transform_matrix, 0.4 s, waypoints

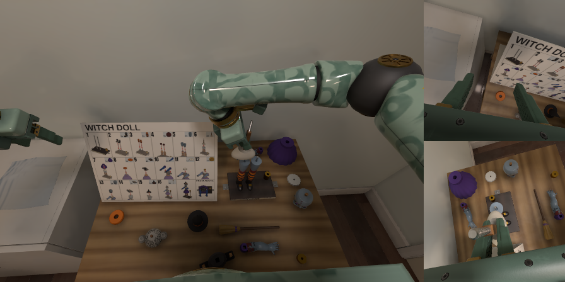R 437 -119 259, 0 -50 -87, -100 1 0, 9. L 426 396 323, 35 -1 -94, 1 -100 1, 67. Base. Head -3 52. Camera 124 -3 681, 61 -4 -79, -6 -100 0
right matrix: -0.006 -1.000 -0.003 0.437 -0.866 0.007 -0.499 -0.119 0.499 0.000 -0.866 0.259; gripper: 0.009
left matrix: 0.938 0.009 0.346 0.426 0.011 -1.000 -0.006 0.396 0.345 0.009 -0.938 0.323; gripper: 0.067
base: 0.000 0.000 0.000
head: -0.057 0.908

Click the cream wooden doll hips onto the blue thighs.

right matrix: -0.007 -1.000 -0.004 0.433 -0.866 0.008 -0.499 -0.147 0.499 0.000 -0.866 0.254; gripper: 0.000
left matrix: 0.938 0.009 0.346 0.426 0.011 -1.000 -0.005 0.395 0.346 0.008 -0.938 0.324
